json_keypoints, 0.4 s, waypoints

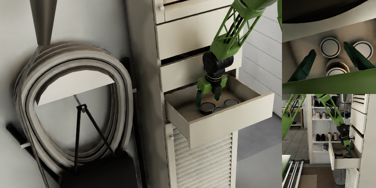R 754 41 53, 30 1 -95, 1 -100 0, 88. Camera -293 726 869, 80 -30 -52, -40 -91 -11
{"arm": {"points": [718.2, 40.5, 167.1, 753.7, 94.8, 52.8, 754.8, -12.7, 52.5]}}

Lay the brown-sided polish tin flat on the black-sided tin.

{"arm": {"points": [719.1, 38.5, 135.1, 754.6, 93.0, 20.8, 755.7, -14.6, 20.5]}}
